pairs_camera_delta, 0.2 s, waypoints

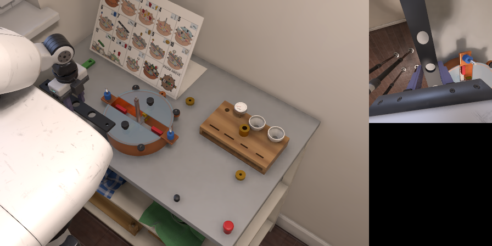R -336 -62 1306, -1 60 80, 60 -64 48, 37. Base. Camera 1949, 1 -61 -80

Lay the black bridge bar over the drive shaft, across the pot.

position x=+55 y=-7 z=-26 rotation rx=-0.2 ry=+0.2 rz=+0.0 grip=-37
